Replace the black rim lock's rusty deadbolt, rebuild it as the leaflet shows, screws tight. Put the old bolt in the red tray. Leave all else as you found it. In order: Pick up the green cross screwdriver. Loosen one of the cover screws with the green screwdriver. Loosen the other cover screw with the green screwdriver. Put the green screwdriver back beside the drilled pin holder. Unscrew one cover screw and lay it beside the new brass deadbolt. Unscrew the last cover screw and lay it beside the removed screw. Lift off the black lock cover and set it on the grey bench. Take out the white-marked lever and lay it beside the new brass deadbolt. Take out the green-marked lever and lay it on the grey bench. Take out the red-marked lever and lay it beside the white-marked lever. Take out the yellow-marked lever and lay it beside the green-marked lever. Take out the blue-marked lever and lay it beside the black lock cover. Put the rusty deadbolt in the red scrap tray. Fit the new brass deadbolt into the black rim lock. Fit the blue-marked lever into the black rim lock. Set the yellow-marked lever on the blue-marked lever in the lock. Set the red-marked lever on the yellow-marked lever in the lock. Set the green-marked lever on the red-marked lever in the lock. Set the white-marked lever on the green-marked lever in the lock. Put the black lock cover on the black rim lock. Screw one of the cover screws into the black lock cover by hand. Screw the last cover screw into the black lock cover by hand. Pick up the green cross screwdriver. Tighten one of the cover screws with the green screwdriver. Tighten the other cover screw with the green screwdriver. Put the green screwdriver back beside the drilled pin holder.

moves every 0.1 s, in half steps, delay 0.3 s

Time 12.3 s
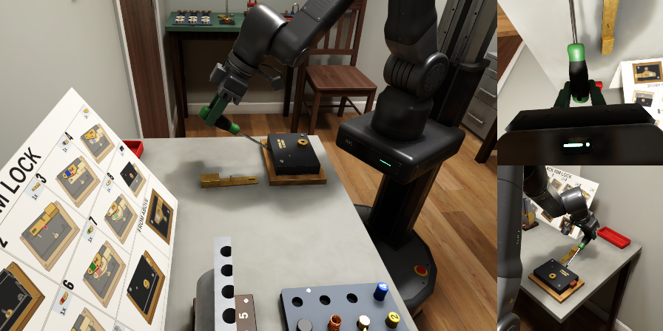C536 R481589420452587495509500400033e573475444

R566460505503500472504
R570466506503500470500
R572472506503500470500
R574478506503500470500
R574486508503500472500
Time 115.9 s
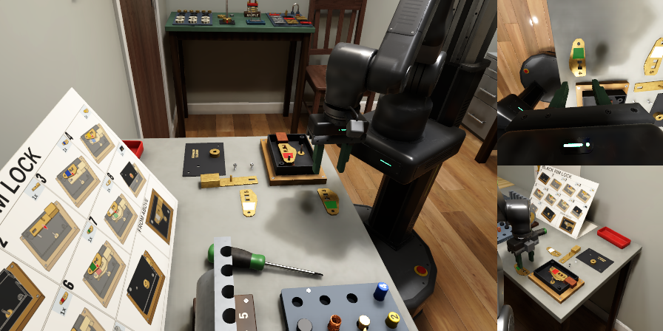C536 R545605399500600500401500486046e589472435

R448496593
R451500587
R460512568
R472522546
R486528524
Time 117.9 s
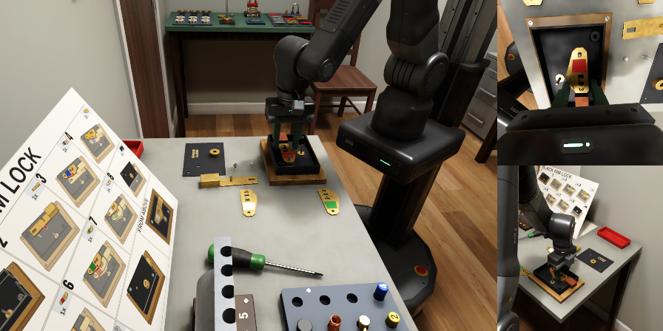C536 R526614430500600500401500487034e573476441

hold
R502500500500500500490
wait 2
R502486500
R502470500
R500460500
R500458500
R499468492
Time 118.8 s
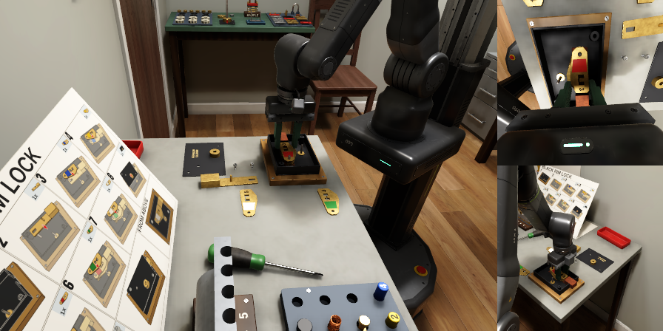C536 R526611430500600500401500487034e575475442

R497484481
R491494458
R487498435
R482500412
R478500399
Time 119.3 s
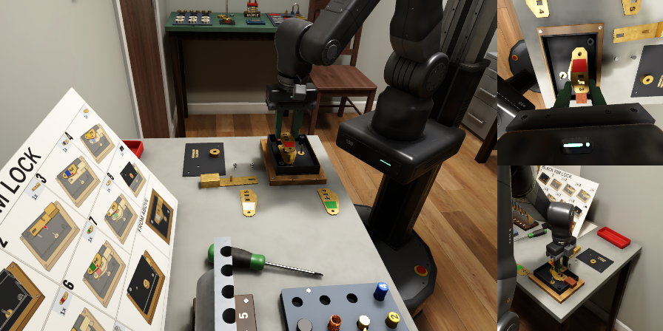C536 R525604425500600500401500487034e579473443

R478504399
R480512412
R487520435
R493524458
R496528475
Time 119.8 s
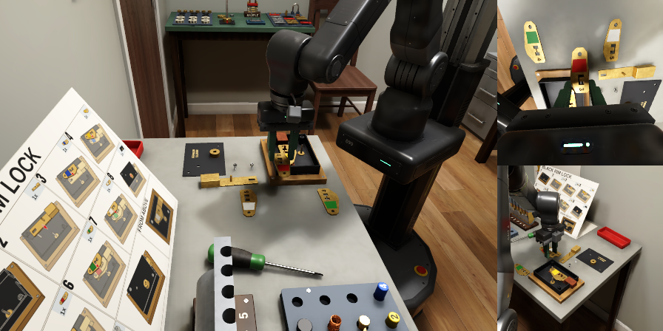C536 R519606399500600501401500487034e574479430

R497534483
R498538489
R499542494
R500538498
R500532500
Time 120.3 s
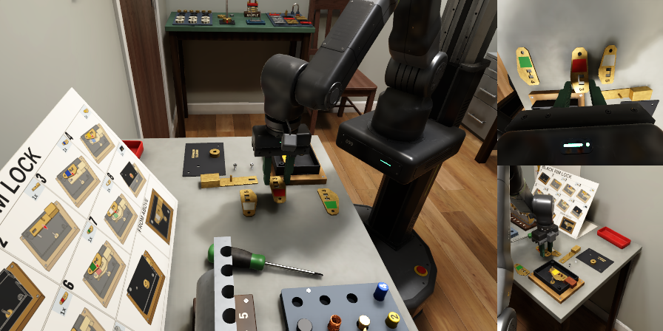C536 R518615392500600500401500487034e569485422

R502518502
hold
hold
R502500502500500500510
R502500502500500500506
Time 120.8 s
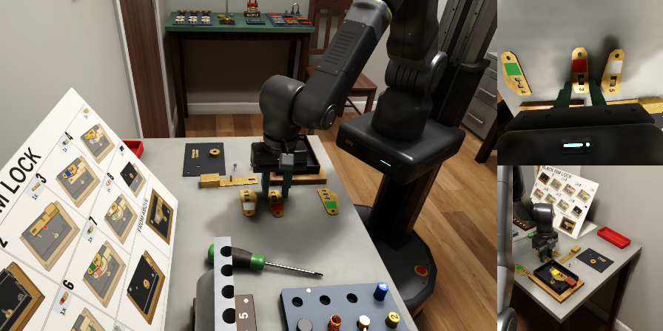C536 R518622391500600500401500487034e566489418

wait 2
R500498500
hold
R502488500
R502472502
R501454506
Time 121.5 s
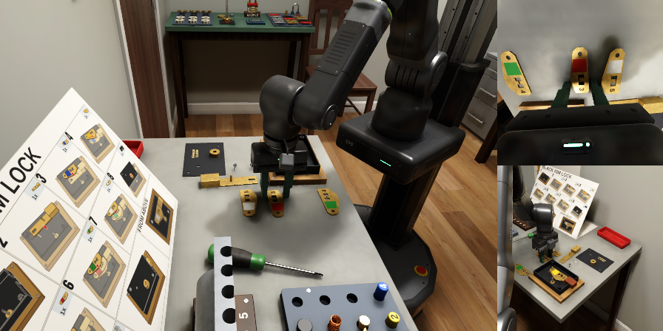C536 R518622391500600500401500487040e566489418

R502438512
R506434523
R510440536
R515452557500500500509
R521466581
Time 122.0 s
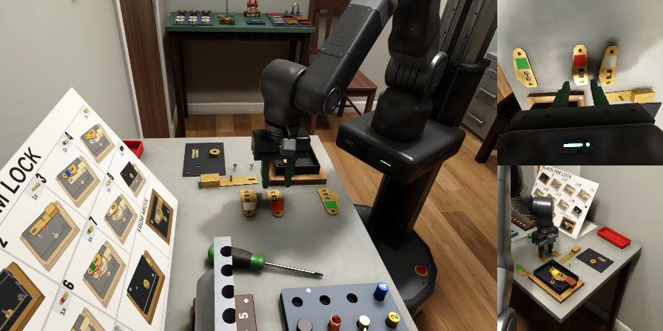C536 R518611393500600500401500487040e572482426

R526480602
R528490614
R527502606
R523514583
R513522553
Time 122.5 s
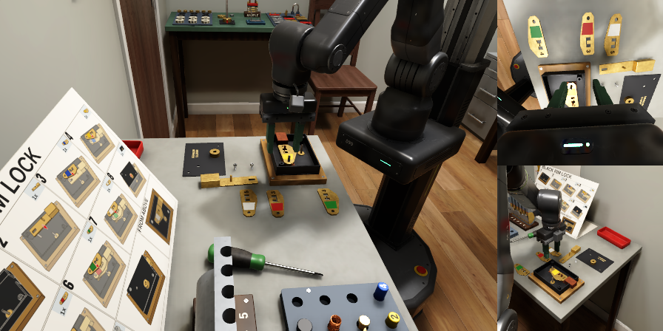C536 R523601414500600500401500487049e580473441

R508530528
R505526509
R502512502
R500502500
hold
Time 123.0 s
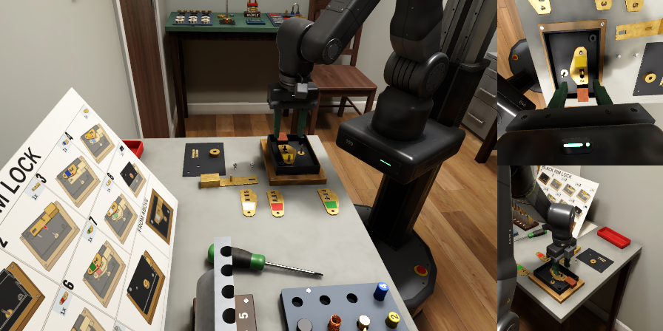C536 R527607430500600500401500487049e579473445

hold
hold
R502512500
R502526500
R502534500
R502532500
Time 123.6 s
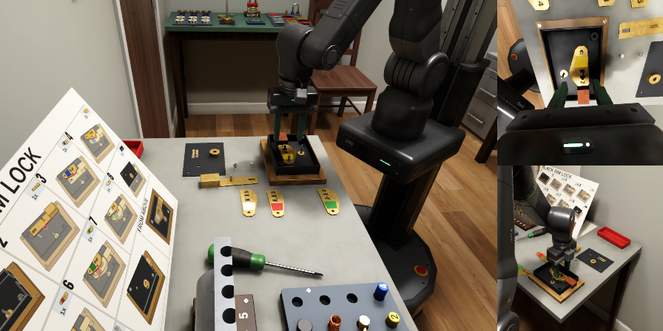C536 R527608430500600500401500487049e577474444

R502518502
R502504502
hold
R502500500500498502486
hold
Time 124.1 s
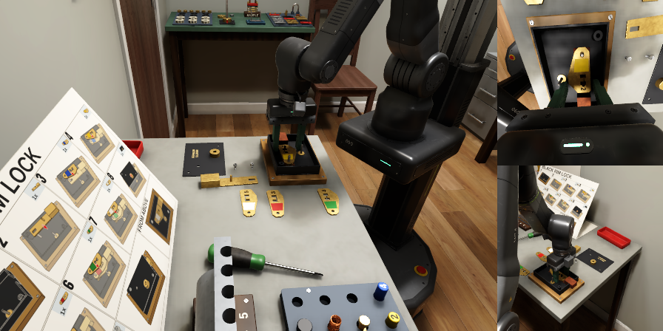C536 R527615430500600500401500487049e573476441

R502498500500500500500
hold
hold
hold
R500484500500500500490
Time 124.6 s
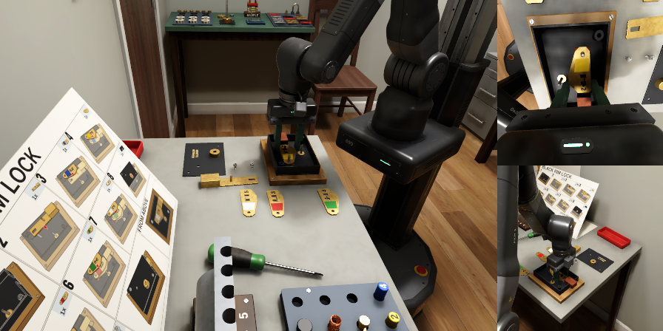C536 R527615430500600500401500487042e573476440

R500468500
R502456500
R502454500
R504466490
R504482474
R509494445
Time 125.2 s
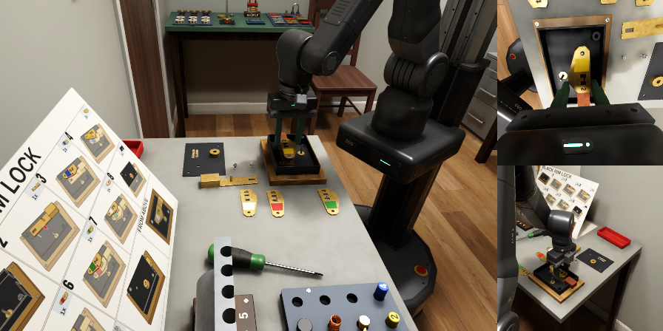C536 R527608430500600500401500487042e579473445

R516498417
R519500396
R521502388
R518514404
R514524429
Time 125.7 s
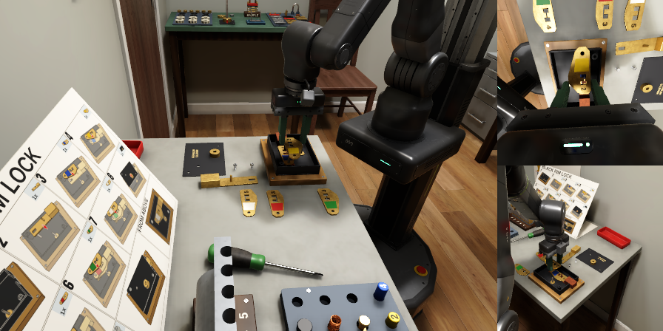C536 R530604416500600501401500487042e582474438

R510532455
R507536473
R503540484
R501544492
R503544496
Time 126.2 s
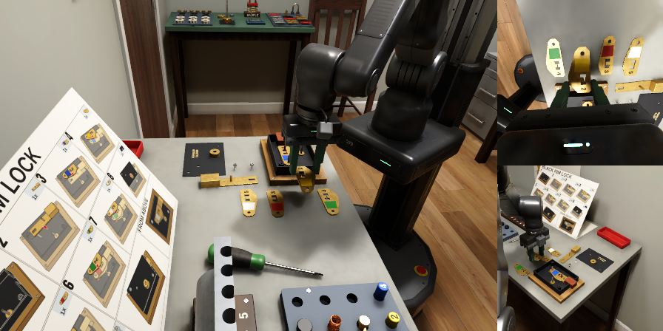C536 R533610395500600501401500487042e580479426

R502536500
R502520502
R502506502
hold
hold
